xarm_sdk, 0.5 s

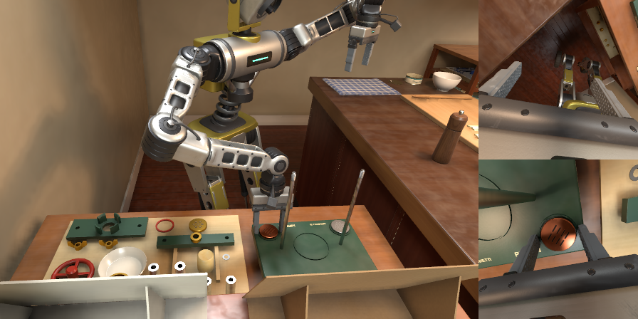R 388 -232 47, 12 -9 -99, -62 -79 0, 62. L 318 256 411, 0 0 -100, 0 -100 0, 110. Base. Camera 775 -802 703, -57 63 -54, 72 69 5
right.set_servo_cartesian([388.5, -232.5, 47.0, -180.0, -8.5, -38.2])
right.set_gripper_position(482)
left.set_servo_cartesian([318.0, 256.3, 410.6, 180.0, 0.0, 0.1])
left.set_gripper_position(850)
base.move(0.0, 0.0, 0.0)

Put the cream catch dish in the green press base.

right.set_servo_cartesian([380.9, -241.8, 68.6, -179.3, -8.3, -39.6])
right.set_gripper_position(479)
left.set_servo_cartesian([317.7, 256.2, 410.8, 180.0, 0.0, 0.1])
base.move(0.0, -0.1, 0.0)
